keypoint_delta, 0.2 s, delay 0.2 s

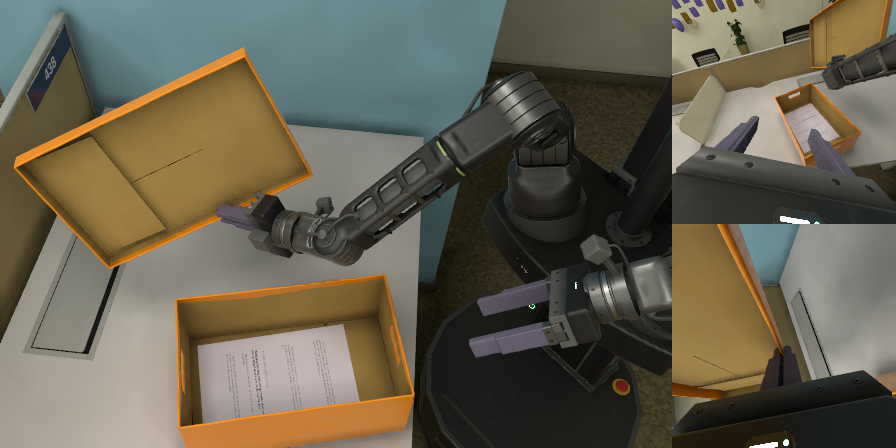R -171 992 773, -76 40 51, 39 91 -13, 3. L 222 814 453, -83 55 4, 30 38 87, 83. Camera 1264, 2 80 61, 100 -3 0

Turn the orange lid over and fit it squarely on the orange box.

R522498480483474484479466496 L443475507516519482502505509
